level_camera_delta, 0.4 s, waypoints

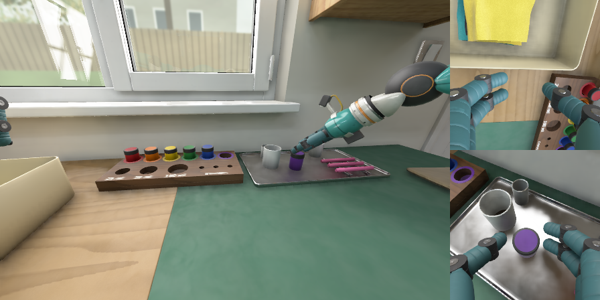R 224 157 412, -46 70 54, 76 0 65, 45, tips 0 -31 146, 12 31 146, -12 30 147. L -329 70 183, -3 98 17, -20 -18 96, 42, tips 0 30 145, 12 -29 147, -12 -29 147. Base. Head -12 22. Camera 233, 0 37 93, 100 0 0

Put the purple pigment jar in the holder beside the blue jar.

R500528500500500500501t500500500i500500500m500499500 L500500500500500500499t500500500i500499500m500500500 B500500500 E500501
